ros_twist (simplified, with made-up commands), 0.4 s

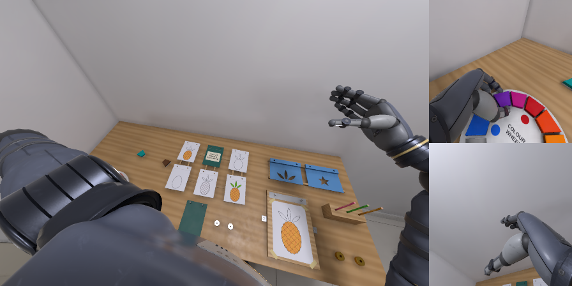R 512 -70 505, -4 100 -4, 99 5 15, 96, tips 15 -12 123, 21 106 124, 4 106 125, -13 107 122, -28 104 102. L 76 710 27, 62 -12 -77, -19 -98 0, 21, tips 15 -21 124, 15 -68 126, 6 -45 63, -10 -43 56, -22 -42 51. Base. Camera 115 39 721, 53 32 -79, 51 -86 0

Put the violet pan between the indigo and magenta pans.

right_twist: {linear: {x: 0.000, y: 0.000, z: 0.000}, angular: {x: 0.00, y: 0.00, z: 0.00}}
right_gripper: {position: 0.096}
right_thumb: {thumb_x: 0.000, thumb_y: 0.000, thumb_z: 0.000}
right_index: {index_x: 0.000, index_y: 0.000, index_z: 0.000}
right_middle: {middle_x: 0.000, middle_y: 0.000, middle_z: 0.000}
right_ring: {ring_x: 0.000, ring_y: 0.000, ring_z: 0.000}
right_little: {little_x: 0.000, little_y: 0.000, little_z: 0.000}
left_twist: {linear: {x: 0.001, y: -0.002, z: 0.033}, angular: {x: 0.00, y: 0.00, z: 0.00}}
left_gripper: {position: 0.037}
left_thumb: {thumb_x: -0.001, thumb_y: 0.028, thumb_z: 0.000}
left_index: {index_x: 0.000, index_y: -0.038, index_z: 0.000}
left_middle: {middle_x: 0.000, middle_y: 0.001, middle_z: 0.013}
left_ring: {ring_x: 0.000, ring_y: 0.008, ring_z: 0.010}
left_little: {little_x: 0.001, little_y: 0.006, little_z: 0.007}
cmd_vel: {linear: {x: 0.000, y: 0.000}, angular: {z: 0.000}}
